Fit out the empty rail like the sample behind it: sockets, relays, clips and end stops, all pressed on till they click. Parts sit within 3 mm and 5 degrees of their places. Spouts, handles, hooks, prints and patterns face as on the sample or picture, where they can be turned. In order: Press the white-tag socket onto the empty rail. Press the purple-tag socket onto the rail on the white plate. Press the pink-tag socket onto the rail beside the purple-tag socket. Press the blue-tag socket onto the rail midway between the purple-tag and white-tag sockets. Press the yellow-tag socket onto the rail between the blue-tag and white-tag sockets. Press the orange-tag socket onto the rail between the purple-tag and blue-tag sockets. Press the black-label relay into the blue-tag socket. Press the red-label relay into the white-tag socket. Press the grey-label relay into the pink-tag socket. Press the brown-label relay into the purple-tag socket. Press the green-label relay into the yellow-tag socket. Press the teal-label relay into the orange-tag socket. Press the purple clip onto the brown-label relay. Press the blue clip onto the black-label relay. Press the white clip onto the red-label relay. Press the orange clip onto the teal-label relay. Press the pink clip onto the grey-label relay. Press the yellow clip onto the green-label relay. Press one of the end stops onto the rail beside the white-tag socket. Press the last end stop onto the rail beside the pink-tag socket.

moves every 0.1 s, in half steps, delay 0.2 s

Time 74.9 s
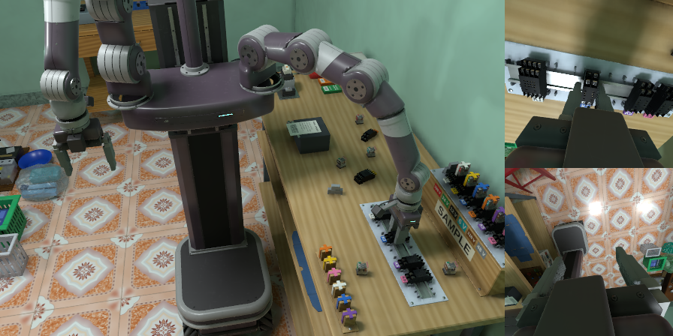C540 R399667450500600500401500485094e408557493 L598743451500600500514500401028e566629478

L497456508500506500500
L494454516500516500500
L494462534500538500500
L493474550500558500518
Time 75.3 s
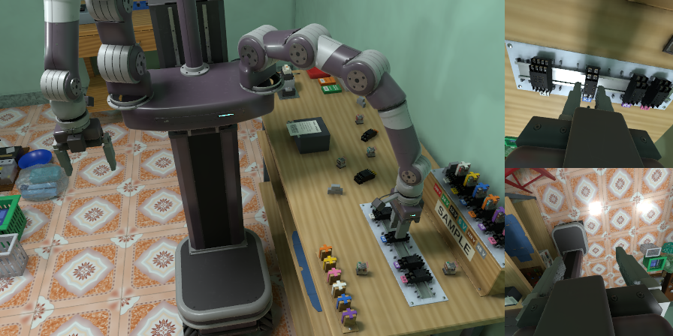C540 R399668450500600500401500485094e408557493 L598736452500600500511500401028e566623479

L492484562500570500500
L491490564500574500500
L491494564502574499500
L491496564503574501500
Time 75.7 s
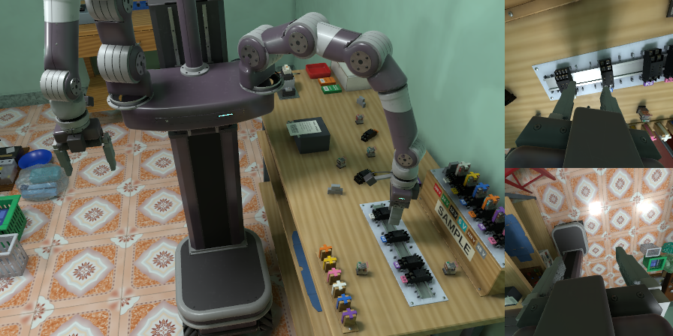C540 R399668450500600500401500485094e408557493 L597731463500600499468499405046e568614483

L490496562503574501500
L490496562500574500500
L491498564500574500500
L491498566502574499500
